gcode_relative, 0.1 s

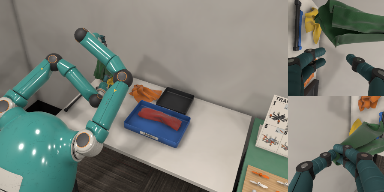R 625 2 384, 79 -1 -62, -62 2 -79, 0, tips 0 -6 146, 12 3 147, -12 4 148. L 559 -60 196, 94 26 -20, 19 6 98, 39, tips 0 29 145, 12 -28 147, -12 -28 147. Base. Camera -546 -745 1163, 71 29 -64, 42 -91 5

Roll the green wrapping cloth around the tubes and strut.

T2 G91 G1 X3.8 Y3.2 Z-1.9 A0.0 B0.0 C0.0 S35.1
T2 M100 (thumb) 0.0 3.7 1.0
T2 M100 (index) 0.0 -2.7 1.0
T2 M100 (middle) 0.0 -2.9 1.0
